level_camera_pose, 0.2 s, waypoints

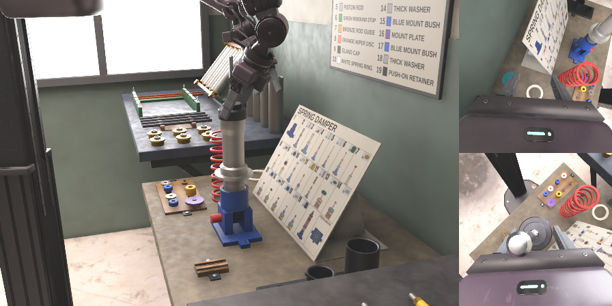R 1 255 1100, -43 88 19, 41 0 91, 73. L 111 275 1454, 30 81 -51, -86 0 -51, 66. Base. Camera 575, -1 31 95, 100 3 0
R500564525457588519541500591073 L528569613530581449414500449066 B500500500

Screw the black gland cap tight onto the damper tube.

R500564525457588520541500591056
